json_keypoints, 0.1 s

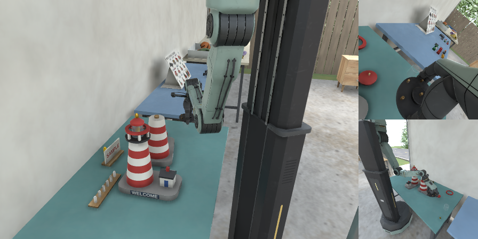R -26 -620 147, 0 -1 -100, -37 -93 1, 99, tips 19 -1 149, 31 118 151, 8 116 150, -13 51 67. Base. Camera 475 758 810, -28 -86 -42, -95 30 1
{"arm": {"points": [-26.1, -618.9, 266.8, -3.7, -565.2, 146.1, -48.2, -675.6, 147.4], "thumb": [19.4, -1.3, 149.0], "index": [30.8, 118.1, 151.3], "middle": [7.9, 115.6, 149.9], "ring": [-13.5, 51.0, 67.2]}, "base": [0.0, 0.0, 0.000]}

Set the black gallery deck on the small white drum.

{"arm": {"points": [6.3, -597.1, 298.6, 27.2, -549.0, 178.7, -13.6, -645.2, 178.5], "thumb": [19.0, 14.3, 150.1], "index": [29.8, 114.0, 152.9], "middle": [8.0, 104.7, 149.8], "ring": [-13.4, 51.0, 67.2]}}
